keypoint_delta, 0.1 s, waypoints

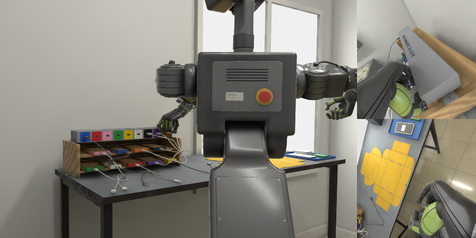R 639 38 1497, -91 42 1, 36 77 53, 8, tips 17 30 107, 18 64 108, 6 44 74, -10 40 66, -21 39 59. L -56 151 1648, -18 98 6, 85 12 52, 13, tips 16 -28 106, 17 -67 108, 7 -43 69, -10 -41 60, -22 -40 54. Base. Camera 303, 0 5 100, 100 -1 0

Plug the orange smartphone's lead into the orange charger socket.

R500499501499498497502504501t500500500i500500500m500500500r500500499l500500500 L515500478498499498506501502t501500500i500501501m499499505r500501505l500500504 B500500500
